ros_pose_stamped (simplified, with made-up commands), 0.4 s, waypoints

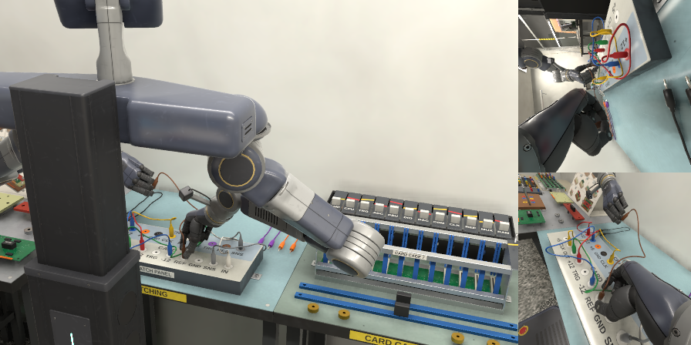R 267 -5 62, -27 30 -91, 78 63 -2, 13, tips 15 27 124, 15 67 125, 7 43 72, -10 41 64, -22 39 59. L 471 186 100, 49 -62 -62, 79 62 0, 0, tips 17 -38 106, 19 -51 108, 6 -45 63, -11 -43 56, -22 -42 51. Base. Camera -829 -551 787, 88 28 -39, 31 -95 1
right_pose: {position: {x: 0.2670, y: -0.0048, z: 0.0618}, orientation: {x: -0.426, y: -0.881, z: -0.078, w: 0.191}}
right_gripper: {position: 0.0134}
right_thumb: {thumb_x: 0.0150, thumb_y: 0.0268, thumb_z: 0.1241}
right_index: {index_x: 0.0153, index_y: 0.0671, index_z: 0.1249}
right_middle: {middle_x: 0.0066, middle_y: 0.0434, middle_z: 0.0719}
right_ring: {ring_x: -0.0101, ring_y: 0.0405, ring_z: 0.0643}
right_little: {little_x: -0.0215, little_y: 0.0390, little_z: 0.0591}
left_pose: {position: {x: 0.4712, y: 0.1863, z: 0.0995}, orientation: {x: 0.395, y: 0.808, z: -0.191, w: 0.394}}
left_gripper: {position: 0.0000}
left_thumb: {thumb_x: 0.0175, thumb_y: -0.0377, thumb_z: 0.1062}
left_index: {index_x: 0.0192, index_y: -0.0510, index_z: 0.1080}
left_middle: {middle_x: 0.0061, middle_y: -0.0454, middle_z: 0.0629}
left_ring: {ring_x: -0.0105, ring_y: -0.0427, ring_z: 0.0561}
left_little: {little_x: -0.0221, little_y: -0.0423, little_z: 0.0511}
base: {forward: 0.0000, left: 0.0000, turn_left: 0.000}

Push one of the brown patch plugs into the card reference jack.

right_pose: {position: {x: 0.2712, y: -0.0128, z: 0.0871}, orientation: {x: -0.426, y: -0.881, z: -0.078, w: 0.191}}
right_gripper: {position: 0.0123}
right_thumb: {thumb_x: 0.0150, thumb_y: 0.0271, thumb_z: 0.1241}
right_index: {index_x: 0.0151, index_y: 0.0656, index_z: 0.1251}
right_middle: {middle_x: 0.0066, middle_y: 0.0434, middle_z: 0.0739}
right_ring: {ring_x: -0.0101, ring_y: 0.0407, ring_z: 0.0655}
right_little: {little_x: -0.0214, little_y: 0.0389, little_z: 0.0594}
left_pose: {position: {x: 0.4711, y: 0.1861, z: 0.0994}, orientation: {x: 0.394, y: 0.808, z: -0.191, w: 0.394}}
left_thumb: {thumb_x: 0.0181, thumb_y: -0.0431, thumb_z: 0.1037}
left_index: {index_x: 0.0203, index_y: -0.0455, index_z: 0.1045}
left_middle: {middle_x: 0.0060, middle_y: -0.0449, middle_z: 0.0633}
left_ring: {ring_x: -0.0107, ring_y: -0.0428, ring_z: 0.0559}
left_little: {little_x: -0.0216, little_y: -0.0423, little_z: 0.0509}
base: {forward: 0.0000, left: -0.0001, turn_left: 0.000}
